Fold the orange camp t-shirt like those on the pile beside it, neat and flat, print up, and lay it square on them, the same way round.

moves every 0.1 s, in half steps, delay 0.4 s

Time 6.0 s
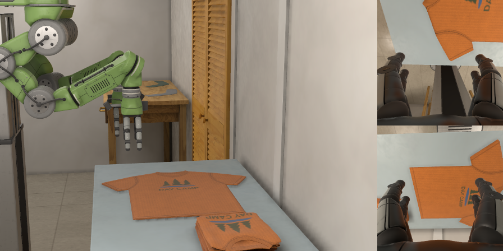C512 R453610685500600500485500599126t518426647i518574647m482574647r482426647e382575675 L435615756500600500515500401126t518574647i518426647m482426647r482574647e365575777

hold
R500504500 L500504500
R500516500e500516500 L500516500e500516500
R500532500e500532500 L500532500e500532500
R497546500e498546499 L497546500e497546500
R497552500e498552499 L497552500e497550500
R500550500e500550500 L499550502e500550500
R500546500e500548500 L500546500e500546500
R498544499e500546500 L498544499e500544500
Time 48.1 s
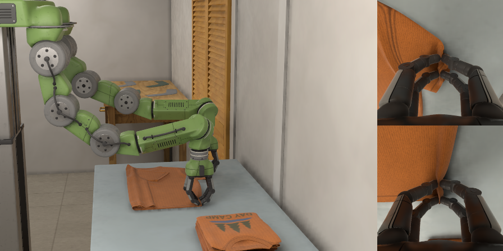C512 R508661684500600500599500516000t518492644i518507643m482505643r482493644e431607679 L516662770501600500599499515000t518508644i518493643m482492643r482507643e439590772

hold
hold
hold
hold
Rr500532478
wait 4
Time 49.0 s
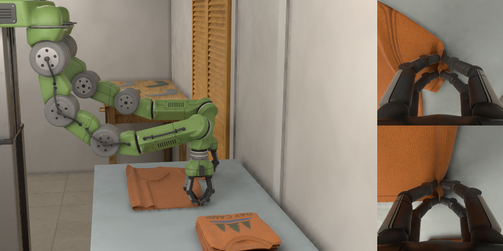C512 R508661684500600500599500516000t518492644i518507643m482505643r482494644e431607679 L516662770500600500599500515000t518508644i518493643m482492643r482507643e439590772

hold
hold
hold
hold
hold
hold
hold
hold
hold
hold
hold
hold
hold
hold
Li500531480
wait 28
R497502500 L497496500
R497500500500502500500 L496488499
R497498500501502498500 L496480499501500498500
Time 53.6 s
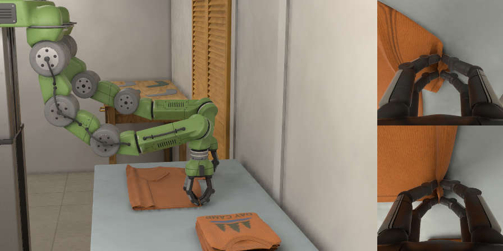C512 R508661684500600500599500516000t518492644i518507643m482504642r482493644e431607679 L516662770500600500599500515000t518508644i518493643m482492643r482507643e439590772

R497494500m500471481 L494476501500500497500m500532480
R494492501501500496500 L492474501500500497500
R494490501 L490472500500500497500
R494490501501500496500 L488472499501500496500r500468480
R496488499 L488472499
R494490498501500496500 L484470498501500498500t501478487
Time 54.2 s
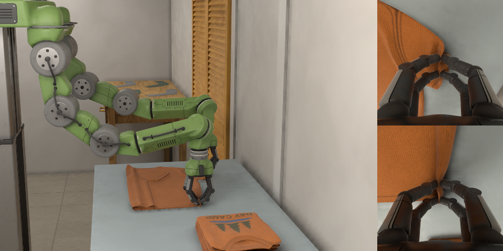C512 R508660684502600500599498515000t518492644i518507643m482504642r482493645e430608679 L516657770502600500599498515000t518508644i518493643m482493643r482508643e437591772

R493490499 L481468498501500496500m500532479r500468479
R493488499501500496500 L477466497501500496500
R490486500499500494500 L472464496501500496500
R488486499499500494500 L466464494501500496500
R486488499502500494500 L461466495501500496500
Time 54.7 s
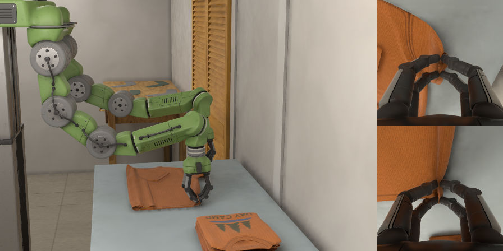C512 R507658684505600501599495515000t518492644i518507643m482504642r482493645e428608679 L513649769505600501599494515000t518508644i518493643m482493644r482507644e432593772

R484488498502500494500 L455468493501500496500
R484488498501500493500 L451470492501500496500
R484490498501498493500 L446474491501500496500
R481492498499498494500 L442478490501500496500t500478487
R480494497499500494500 L437484490502500494500
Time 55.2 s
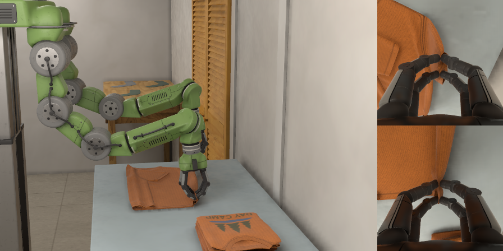C512 R504655684510599502598490515000t518492644i518507643m482504642r482492645e423610678 L504640768511599501598489515000t518508644i518493643m482493644r482508644e422596771

R481492498501500493500 L435488490502500494500
R478496498502500494500 L435494490501500496500
R480498497502500494500 L435502490501500496500
R480500497501500493500 L436510491502500494500
R481502498501500493500 L439514491502500494500
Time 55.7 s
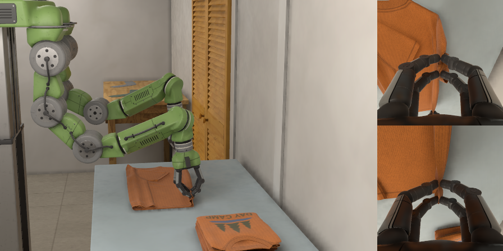C512 R500653683516599502597483515000t518492644i518507643m482504642r482492645e416612678 L489635766517598503597483515000t518508644i518493643m482493644r482508644e406601771

R481504498501500493500 L442518490501500496500
R484504498502500494500 L448522492501500496500
R487504497502500494500 L453526492501500496500
R487506497501500493500 L459528494499500494500
R487508497 L464530495501500496500
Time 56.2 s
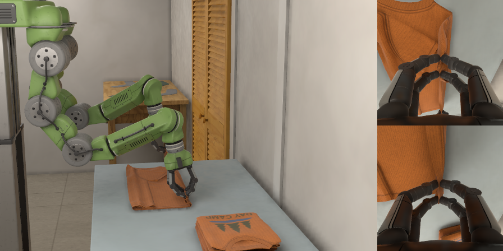C512 R496653683522597503596477515000t518492644i518507643m482504642r482492645e408615677 L473637763523597504596477515000t518508644i518493643m482493644r482508644e389606772

R490506500501500496500 L468530496501500496500
R493506499502500494500 L475528496501500496500
R493506499 L480528497501500496500
R494506498499500494500 L482526497501500496500
R493506499 L484524498
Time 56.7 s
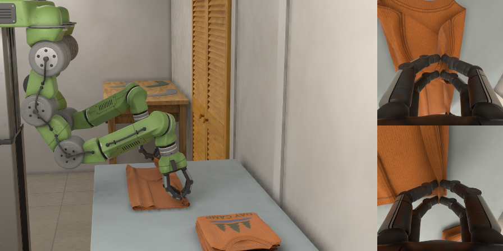C512 R493655682527596504595473515000t518492644i518507643m482504642r482492645e402616677 L463645762527596504595472515000t518508644i518493643m482493644r482508644e375611774

R494504501501500496500 L488522499498500496500
R497504500501500496500 L491522498
R498504499 L493520499501500496500
R496504499500500497500 L494520501
R496504499m500471480 L496518499501500496500
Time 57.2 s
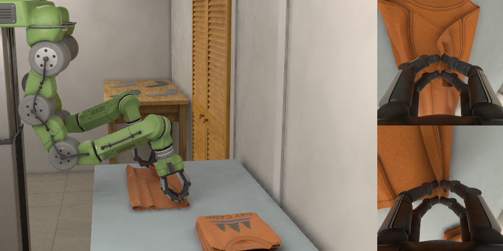C512 R492657682531595505594469514000t518492644i518507643m482504643r482492645e398618677 L459651761530595505594469515000t518508644i518493643m482493644r482508644e368613776

R497502500502500497500 L496516499
hold
R498500499
hold
L500500500
